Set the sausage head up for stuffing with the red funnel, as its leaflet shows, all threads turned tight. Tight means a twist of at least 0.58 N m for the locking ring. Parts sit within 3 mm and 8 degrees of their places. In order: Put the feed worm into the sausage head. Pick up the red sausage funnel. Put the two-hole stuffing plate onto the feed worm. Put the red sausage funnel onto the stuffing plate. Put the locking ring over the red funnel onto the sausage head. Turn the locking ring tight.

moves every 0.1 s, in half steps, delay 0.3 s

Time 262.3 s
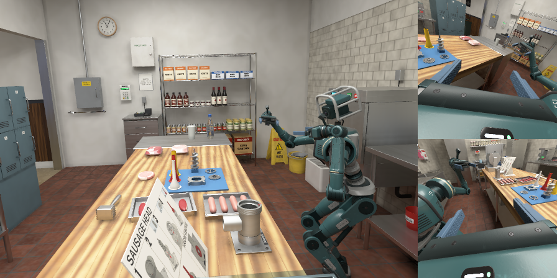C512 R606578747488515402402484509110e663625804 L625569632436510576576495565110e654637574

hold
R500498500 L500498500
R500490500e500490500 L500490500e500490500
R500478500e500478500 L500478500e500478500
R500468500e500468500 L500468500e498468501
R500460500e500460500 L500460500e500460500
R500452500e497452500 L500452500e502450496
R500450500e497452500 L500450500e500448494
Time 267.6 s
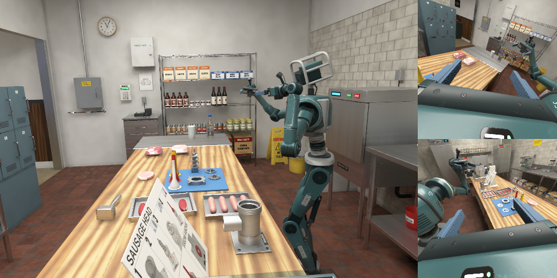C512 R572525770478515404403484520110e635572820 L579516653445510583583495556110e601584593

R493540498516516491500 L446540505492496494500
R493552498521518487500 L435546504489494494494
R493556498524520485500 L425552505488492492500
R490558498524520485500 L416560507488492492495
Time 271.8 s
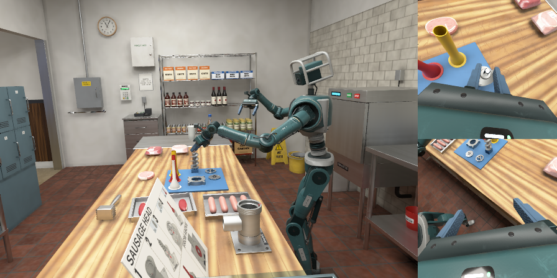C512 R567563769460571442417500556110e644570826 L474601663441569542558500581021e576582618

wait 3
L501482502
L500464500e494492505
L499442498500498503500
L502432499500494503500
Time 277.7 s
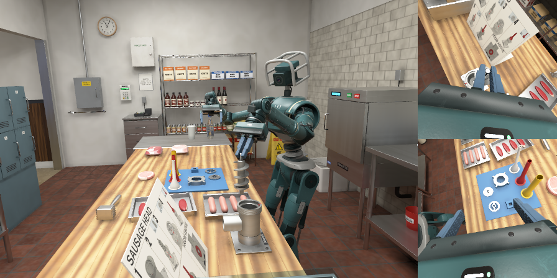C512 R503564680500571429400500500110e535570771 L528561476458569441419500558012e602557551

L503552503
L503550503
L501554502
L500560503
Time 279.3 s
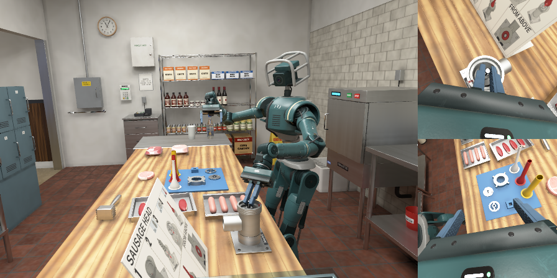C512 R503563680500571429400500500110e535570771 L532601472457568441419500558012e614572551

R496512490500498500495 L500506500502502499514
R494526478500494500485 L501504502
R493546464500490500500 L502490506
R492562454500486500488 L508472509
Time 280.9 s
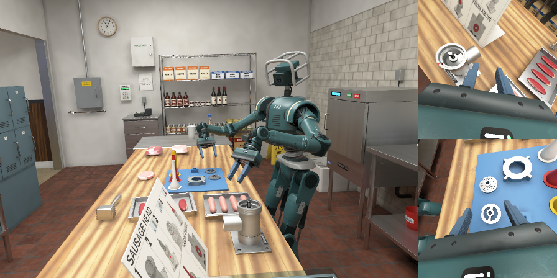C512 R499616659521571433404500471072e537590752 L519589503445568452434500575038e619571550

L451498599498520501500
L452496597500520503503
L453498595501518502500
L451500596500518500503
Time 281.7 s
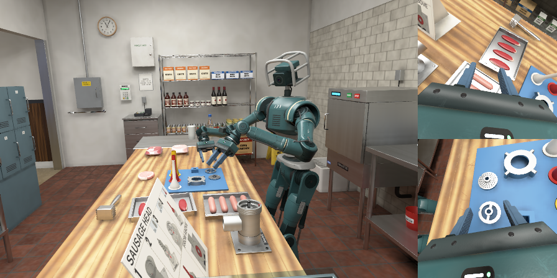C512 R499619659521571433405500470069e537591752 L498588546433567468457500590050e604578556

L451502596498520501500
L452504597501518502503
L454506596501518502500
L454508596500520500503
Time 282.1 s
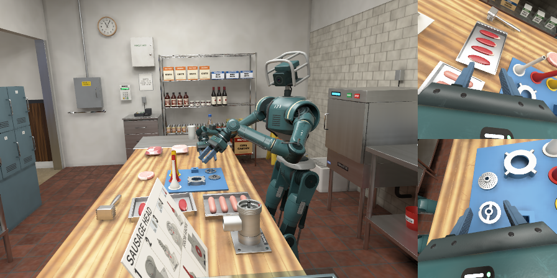C512 R499619659521571433405500470069e537591752 L488588567429567477470501595056e593581562

L452510597500520500500
L452512597501520502503
L454518596500520503500
L454524593498520501503
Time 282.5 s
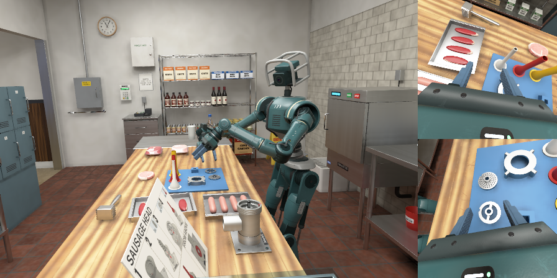C512 R499619659521571433405500470069e537591752 L477590589427567488484500599062e582583571

L456532592500520500500
L459538587501522502500
L465552576501520502500
L473562558500518500500
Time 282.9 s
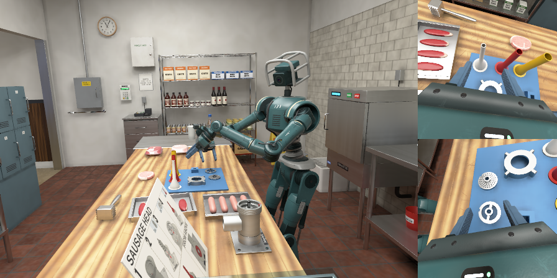C512 R499619659521571433405500470069e537591752 L467595609425566499499500600068e573584581

L485556534498514501500
L493542514501508502503
L500524503
hold
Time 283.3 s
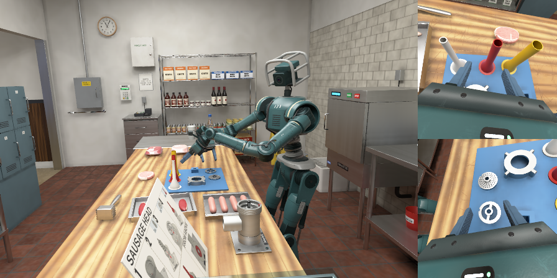C512 R499619659521571433405500470069e537591752 L461607622425566509512501599068e569587589

hold
L500500500500500500503
L500500500500500500503
hold
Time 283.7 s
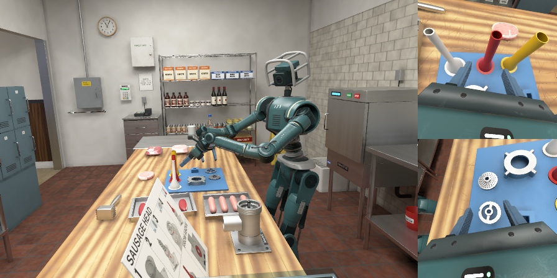C512 R499619659521571433405500470069e537591752 L461610623425566510514500599068e570588589

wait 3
R505516496500500500484 L489508502500500500490
R506532492500500500469 L477516504500500500474
R505544490 L467522508
R505546490 L464526507498500501487
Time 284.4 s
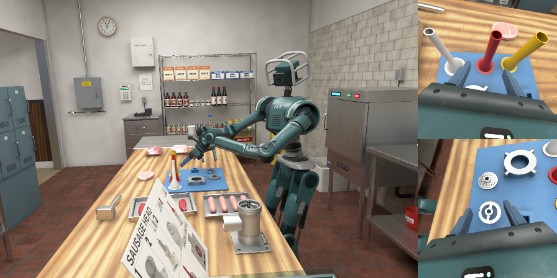C512 R499620659521571433405500470067e537592752 L460610623425566510513500599062e569588590

R506544495 L464522507
R502532499 L466516506500500500500
R500518500 L470510505
R500506500 L474508504
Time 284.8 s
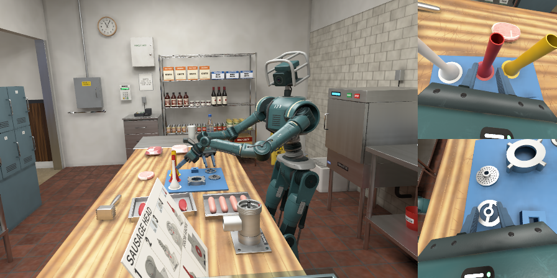C512 R500629657521571433405500470038e539595750 L453616624425565510514500599040e565586596

L486504502
hold
hold
R500498500500500500473 L500500500500500500472
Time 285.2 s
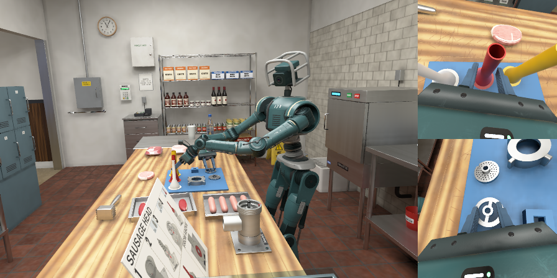C512 R500632657521571433405500470038e540596749 L447618625425566510514500599040e561583602

L500500500
hold
hold
hold
hold
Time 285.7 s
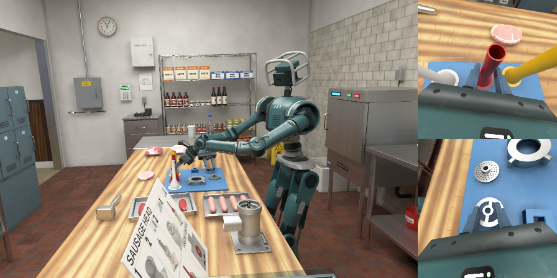C512 R500632657521571433405500470024e540596749 L447617625425566510514500599024e561583602

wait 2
L500484500
L500462500500502500500
L504434499500506500500
R500498500 L511418498500510500500
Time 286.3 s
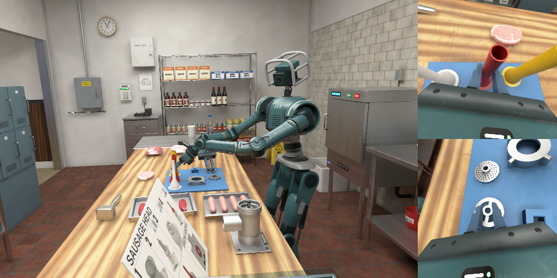C512 R500632657521571433405500470021e540596749 L447617625425566510514500599023e561583602

R500486500 L524406495500512500500
R500466500500502500500 L539404493500514500500
R499442498500506500500e488478513 L556412491500514500500
R497422497500510500500 L572424488502516499500
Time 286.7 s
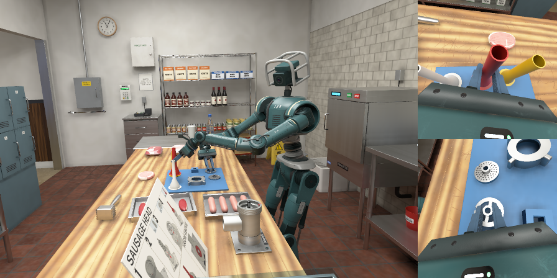C512 R500631657521571433405500470021e540596750 L449602625426565514519500598023e561578595

R495408491500512500500 L583438483502516499500
R491402487500514500500 L591452482500516497500
R486404478500516500500 L598464481500514497500
R481408466500518500500 L600470481502514499500e558514444
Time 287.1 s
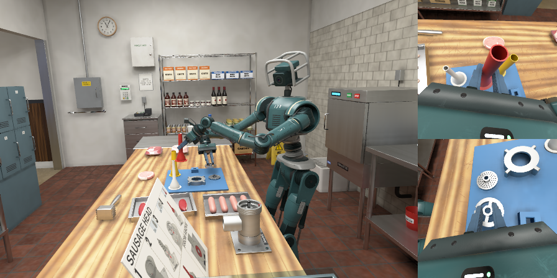C512 R500617657517571432403500475021e537590752 L462583623427565522530500596023e568576582

R472418450499518498500 L602480480502514499500
R466430437499518498500 L602486480500512500500
R461450431500516500500 L595492481502512499500
R461468431498514501500 L586496483500510497500
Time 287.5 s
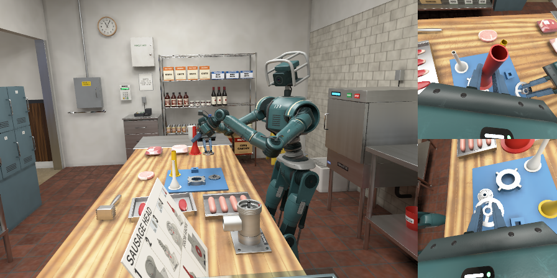C512 R496597651509571430401500488021e531582746 L484575619430565530540500592023e580578570

R470484444498512501500 L570500486500508497500
R478496463 L550500491502506499500
R488500484500504500500 L526500496
R496500495 L507502499500502500500
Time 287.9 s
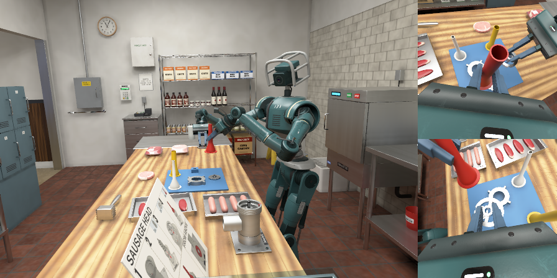C512 R488587636501571430400500499021e527575732 L504573614433566535546501589023e594579560

hold
L500500500
hold
B501502501
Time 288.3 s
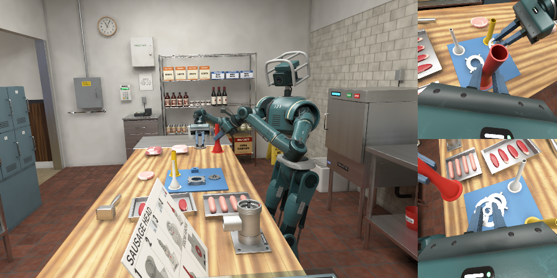C512 R486587633499571430400500502021e527574729 L508574614434566537549500587023e597578559

B502505504
B504509508
B505513511
B507517514
B508521516
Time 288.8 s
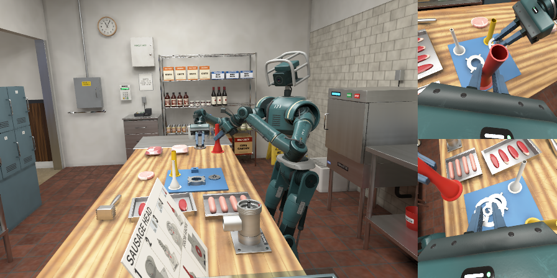C512 R486587630500571430400500501021e526574726 L509574611434566536548500588023e598578556

B510524519
B511527522
B512529524
B512532526
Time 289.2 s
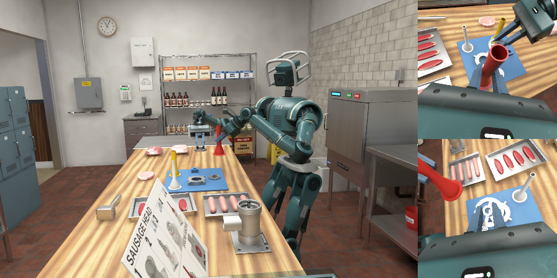C512 R487587615503571430400500496021e523574712 L511573598432566533544500590023e603578546

B513534527
B514536529
B515537530
B515538531
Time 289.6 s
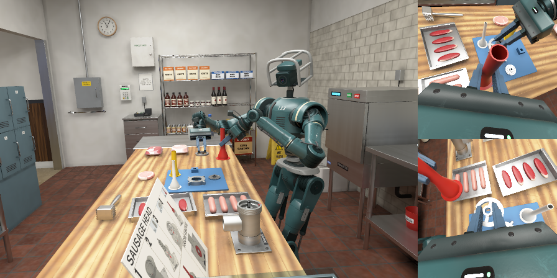C512 R490587594507571430401500490021e520574695 L515574578430566529538500592023e610578534

B515538531
B515538531
B515538531
B515538530
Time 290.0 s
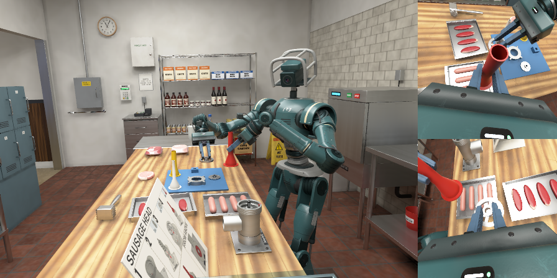C512 R498587561515571431402500480021e517574661 L524574547428566521528500596023e624578511

B515537530
B514536529
B513534527
B512531525
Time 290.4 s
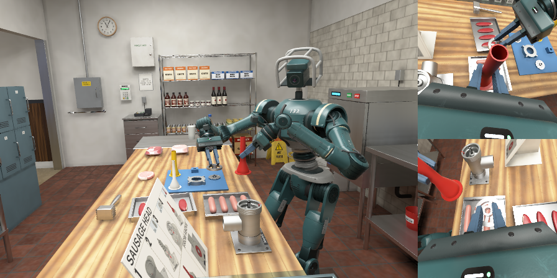C512 R508587532521571433404500471021e517574633 L535574521426566515519500598023e638578494

B512529524
B511526522
B509523519
B508520516
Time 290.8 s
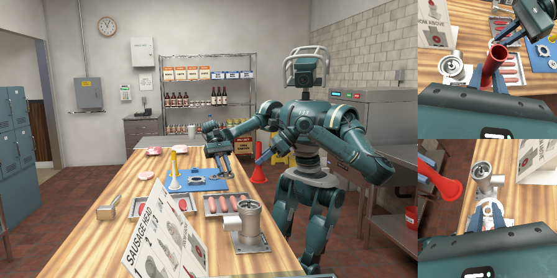C512 R519587507526571435407500463021e520574609 L547574498425565508511500599023e651578480

B507516513
B505512510
B503509507
B502505504
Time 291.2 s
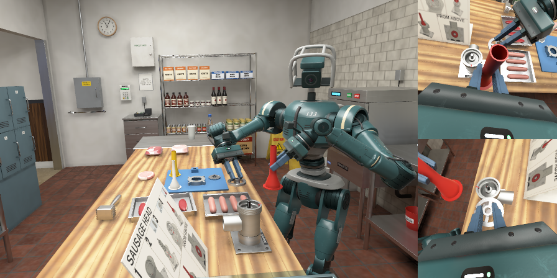C512 R527587491530571436409500458021e522574595 L556574484425565504506500600023e660578472

hold
hold
hold
hold
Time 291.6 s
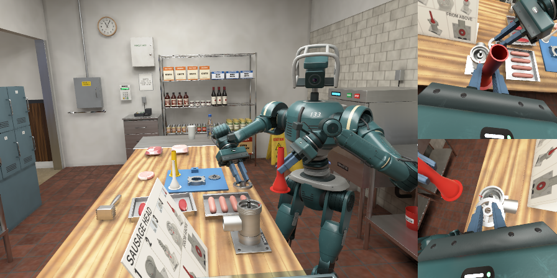C512 R530587486531571437410500456021e523574590 L559574479424565503504500600023e663578470

hold
hold
hold
R504504486
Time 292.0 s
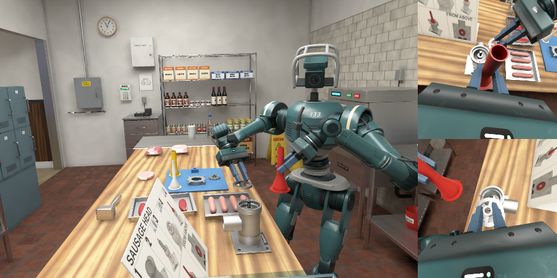C512 R530587486531571437410500456021e523574591 L559574479425566503504500600022e663578470

R509510468
R515514453
R515518447
R514522456498502501500
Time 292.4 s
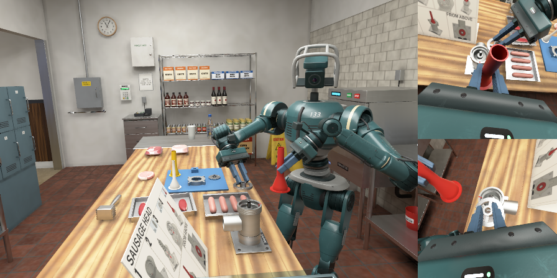C512 R531588483531571437410500456021e525573588 L559574479425566503504500600022e663578470

R511522470
R502520485
R500518494
R500516500
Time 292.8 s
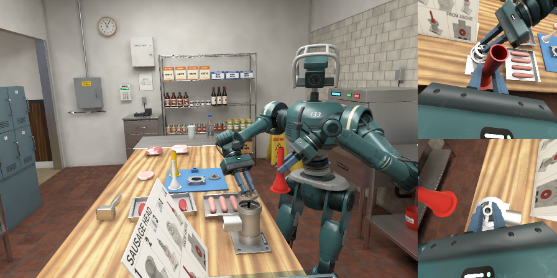C512 R534593473530571437410500457021e531572580 L559574479425566503504500600022e663578470

R501514502
R500512503
hold
hold
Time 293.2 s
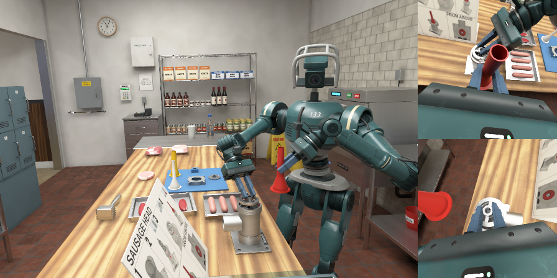C512 R534597472530571436410499457021e532574580 L559574479425566503504500600022e663578470

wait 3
R500502500
R499506498
R498510501
R498510501
